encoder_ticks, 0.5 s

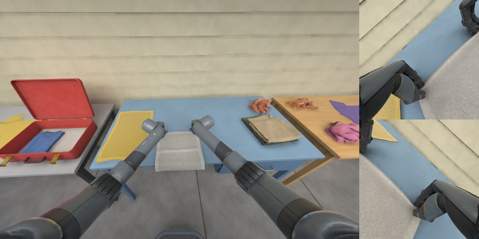R joints 41 13 -34 52 20 -43 22, 726 -113 839, 4 1 -100, 97 22 4, 4, tips 16 35 124, 24 55 125, 6 55 125, -14 58 121. L joints 33 12 -27 60 9 -47 26, 708 133 840, 6 -2 -100, -99 12 -7, 7, tips 16 -32 124, 24 -56 126, 6 -55 125, -14 -58 121. Torso joints 747. Base. Head 0 43. Camera 130 0 1508, 73 0 -68, 0 -100 0
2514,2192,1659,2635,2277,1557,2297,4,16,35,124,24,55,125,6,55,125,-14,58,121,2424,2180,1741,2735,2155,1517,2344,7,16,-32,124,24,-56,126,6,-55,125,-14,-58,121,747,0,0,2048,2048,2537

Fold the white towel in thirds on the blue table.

2502,2195,1659,2645,2272,1557,2300,0,18,50,120,23,44,122,6,48,123,-12,48,121,2412,2181,1741,2743,2151,1519,2346,0,18,-48,120,23,-44,122,6,-47,123,-13,-49,121,747,0,0,2048,2048,2537
